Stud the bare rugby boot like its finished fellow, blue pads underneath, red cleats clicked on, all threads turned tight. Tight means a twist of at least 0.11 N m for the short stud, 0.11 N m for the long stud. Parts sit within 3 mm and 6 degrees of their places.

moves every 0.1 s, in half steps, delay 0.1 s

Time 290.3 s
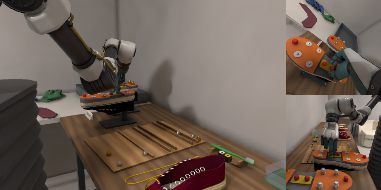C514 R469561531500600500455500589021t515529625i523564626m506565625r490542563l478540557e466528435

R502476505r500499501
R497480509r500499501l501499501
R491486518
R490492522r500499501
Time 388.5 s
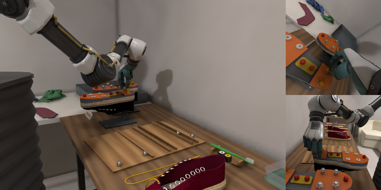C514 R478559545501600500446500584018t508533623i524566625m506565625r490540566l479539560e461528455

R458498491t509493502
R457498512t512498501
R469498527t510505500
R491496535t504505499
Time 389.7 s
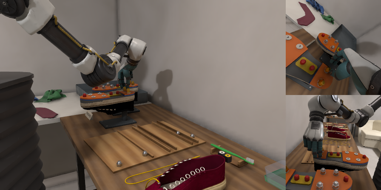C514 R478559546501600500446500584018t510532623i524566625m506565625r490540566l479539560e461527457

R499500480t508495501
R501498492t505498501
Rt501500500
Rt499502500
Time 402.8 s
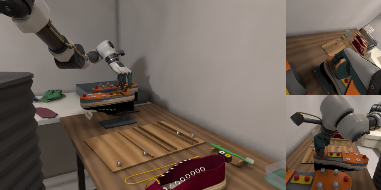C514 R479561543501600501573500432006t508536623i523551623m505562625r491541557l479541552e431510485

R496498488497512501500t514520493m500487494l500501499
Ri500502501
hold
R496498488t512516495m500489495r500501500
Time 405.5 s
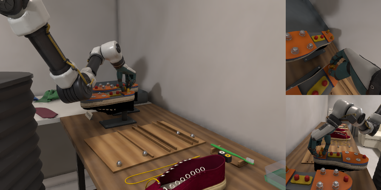C514 R478561542500600500550500586018t515532624i523563625m506566625r490540565l479539559e441541451

Rt499496501i501503501m500500501r500500501l500500501
R499494502502496501500t497493502i501505502r500500502l500500502
Rt497493502i501505502m501503503
Rt498499501i500500501m500499501r500500501l500500501
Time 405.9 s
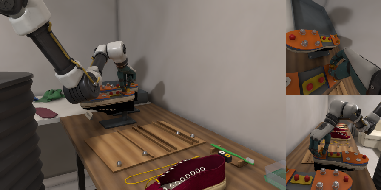C514 R478561542501600500533499594021t515529625i524565626m506564625r490540565l479539559e448540447

Rt500507500i500494500m500495500
Ri500493499m500494499
Rt501505498i500497499m500499499
R498496499500502500500t502513496i499496498m500497498r500500499l500500499
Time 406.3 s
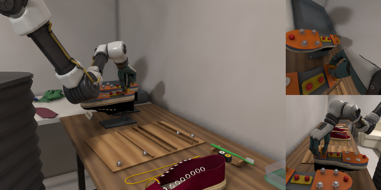C514 R478561542501600500533500594013t515532625i524560625m506560625r490540566l478539559e448540447

R497498501500534500500t502519493i498493497m499494497r500500497l501500497
R497496501500578500500t503527490i498489496m499490496
R497496501500608500500t505538481i497483493m499485492r500500497
R499496502500618500500t507537481m499483491r500500497l501501498
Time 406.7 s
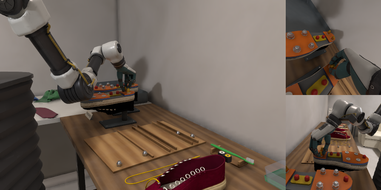C514 R478561542500600500563500578010t513535624i524558624m506560625r490540563l479539557e442541450

R502496501501620498500t508535482l501501498
R503494499501620498500t511532485i497489496r500500497l500500498
R503494497498618499500t514528488i497492497m502483492r500500497l500500498
R504494495498616499500t517525490i497495498m503486494l500500498
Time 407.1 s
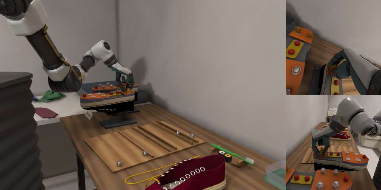C514 R478561543500600501600500507003t504539622i524551623m503561625r490540560l479540554e430535464

R503494492498604499500t520519493i498500500m502487495r500501497l500501498
R501494492500586500500t523514496i499503501m500488495l500501498
R500494489499572502500t516509499m499491497
R498496495499564502500t515505500i500502500m499495498r499501499l500501499
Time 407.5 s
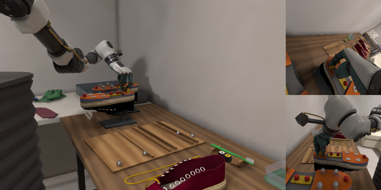C514 R479561542501600500580500440002t502541621i524556625m506559624r490541557l479541552e430516482

R499498497499544502500t513505500i499497499m500496499
Rt512503501i499496499r500502499
Rt512505500
Rt512506499i499495498m500497499
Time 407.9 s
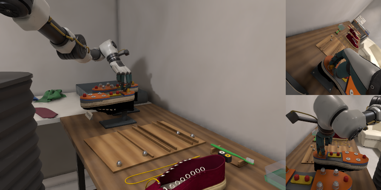C514 R478560542500600500567500425001t504542621i524558625m506557624r490543556l478541551e431507487

Rt512504500i499496499m500498500
Rt512503501m500499500r499500501
R499500502t511497502i499500500m500502500r500499502l501499503
Rt511490503i500505500m500506501r500498506
Rt511488503i500507500m500508501r500497506l500498505
Rt512488502i500506500m500508501r500499507l500499503
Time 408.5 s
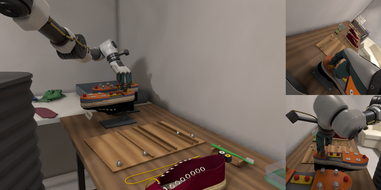C514 R478560542500600500567500425013t512533624i524562625m506560624r490541561l479540555e431507487

R501500498500500500500t507493500m500508501
Rt501498500i500501500m500508502l500500502
Rm501508502
Rt498502500m501508502r500500501
R500496494m501509502l500500502
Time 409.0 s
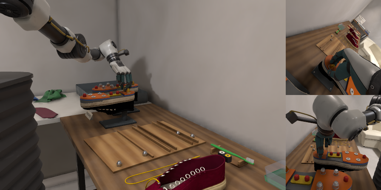C514 R478560543501600500566499425021t516527624i524565625m506561624r490541565l478539557e431507487

R502490494m501510503
R502484494l501500501
R502476494m501509503
R500468494m500508502
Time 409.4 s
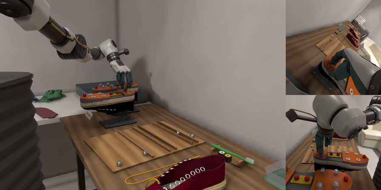C514 R478559543501600500566500425022t515529624i524565625m507566626r490540566l479539559e431507487

R498468495500496500500m500502500
R496474499500488500500m499495499
R498484499499474502500m500494498
R501492496499458502500m500495499
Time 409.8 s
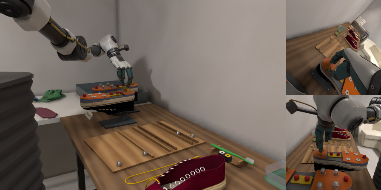C514 R479554542500600500569500427024t515529624i524565625m507570627r490540566l479539559e431509486

R503496492497444501500
R504496489500434500500
R504496489500430500500
R505498487500428500500
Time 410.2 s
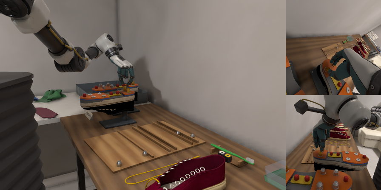C514 R480553541499600499593500462022t515529624i524565625m507565626r490540566l479539559e430524475

R503496486499428502500
R503498486501428503500
R502498488501428503500
R503498486502428501500
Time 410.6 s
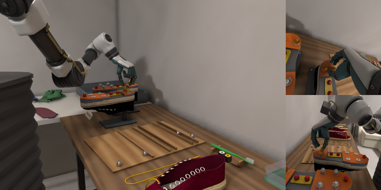C514 R481553539499600499600501505022t515529624i524565625m507565626r490540566l479539559e432532467

R503496486502428501500
R503496486500428500500
R502498488500428500500
R500498487500428500500
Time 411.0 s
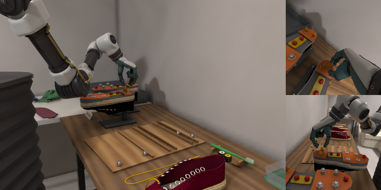C514 R482553537499600499581502559022t515529624i524565625m507565626r490540566l479539559e442540452

R500500487502428501500
R500500489503430499500
R500502489503430499500
R500502489502434501500
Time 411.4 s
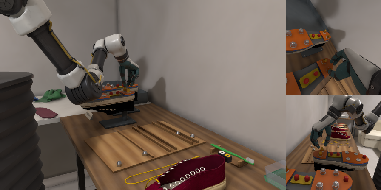C514 R482554535500600499543501591022t515529624i524565625m507565626r490540566l479539559e455539442

R501502492502444501500
R500500494502458501500
R499504496502472501500
R499510497
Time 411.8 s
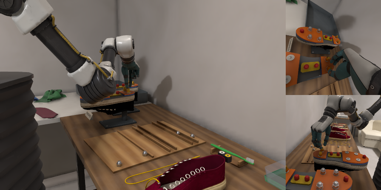C514 R483555533501600500510500600022t515529624i524565625m507565626r490540566l479539559e463535437

R498516499
R498522499
R498520499
R498514499
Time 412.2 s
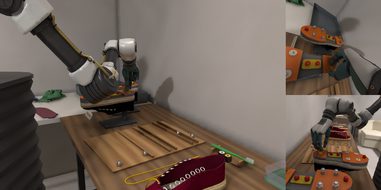C514 R483559533500600501504499600022t515529624i524565625m507565626r490540566l479539559e464536435

hold
R496500499
R496498499
hold
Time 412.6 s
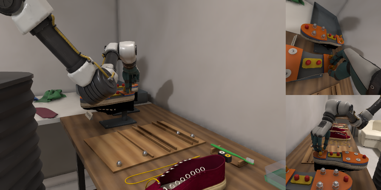C514 R483561533500600500505500600021t515529624i524565625m507565626r490540566l479539559e463536435

hold
Ri500499500m500499500
hold
R496496499500496500500
R496496499500492500500
R496496499500490500500
Ri500501500
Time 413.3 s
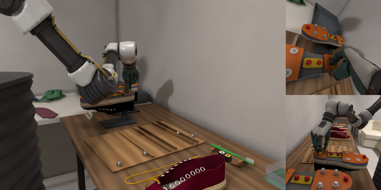C514 R483561533500600500502500600020t515529624i523564625m507564626r490540566l479539559e464536435

hold
hold
Rt500505500i500496500m500494500
hold
Rm500494500
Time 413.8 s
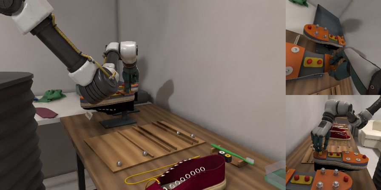C514 R482561533500600500499500600016t515531624i523562625m507562626r490540566l479539559e464535435

Rt500506498i500498499m499496498
Rt502525490i498490496m499488493r500500498l500500498
Rt505539479i497483492m498481488r500500497
R498496499500520500500t505541477i497483492m499479488l501500497
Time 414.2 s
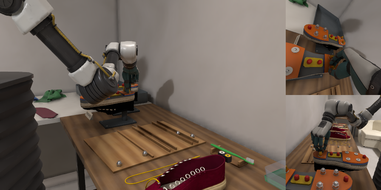C514 R482561533500600500499500600009t515534624i522556623m506560625r490540565l479539558e464535435

R499496502500560500500t506541476i498484493m498477487r500500497
R501496503498596499500t506540477i498485493r500500497l501501498
R503496503498614499500t507538479i499488495l500500498
R501496503501620498500t507535482i498491496m501480490r500500497l500500498
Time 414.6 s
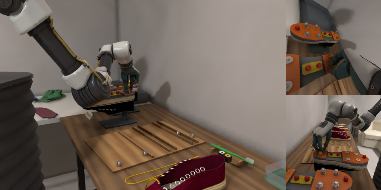C514 R482561533499600500534500594006t513535623i523553623m504561625r490540562l479540556e456540437

R504496501499622497500t510531485i499494497m501482491l500500498
R506498500498622499500t513526489i499500500m502483492r500500497l500501498
R506498500498622499500t513520492i500504502m505486493r500501497l500501498
R508498496499624497500t508516494i500507503m501484493
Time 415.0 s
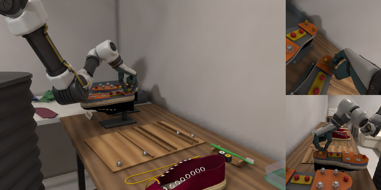C514 R482561534499600501595501530002t513538622i522547620m505563626r491540559l479540553e435539456

R506498494499622497500i501509503l500501499
R505498491498604499500m499481491r499501499l500501499
R500500489498562499500t502514494i500498499m499479490
Rt499518493i498490496m499480490r499501499
